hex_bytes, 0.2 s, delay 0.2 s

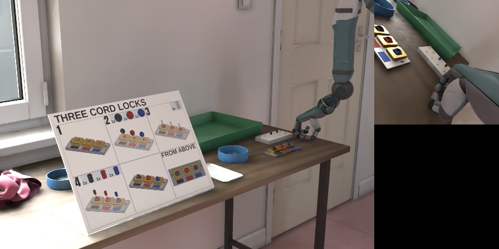R 438 563 1816, -5 100 -4, -83 -2 56, 0, tips 17 35 106, 19 54 108, 7 44 70. Base. Camera 563, 0 27 96, 100 0 0

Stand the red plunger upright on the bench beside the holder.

8017FB8047B095399CFFF800800800800800800800800800800800800
